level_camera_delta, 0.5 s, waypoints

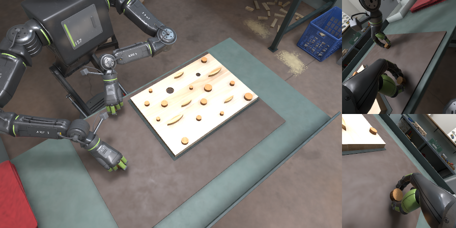R -216 904 309, 3 100 -2, 84 -4 -53, 40, tips 15 21 124, 24 76 125, 6 76 125, -10 40 66, -22 39 59. L -266 904 566, 1 100 -3, -13 3 99, 17, tips 15 -32 124, 24 -63 125, 6 -64 124, -10 -40 66, -21 -39 59. Base. Camera 937, 0 86 51, 100 0 0

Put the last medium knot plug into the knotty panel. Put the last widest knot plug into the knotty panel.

R500496500500500500478t501517496i499490499m500490498r500501498l501500499 L514457508500492500483t502481493i498512497m500509496r500500496l501499496 B500500500
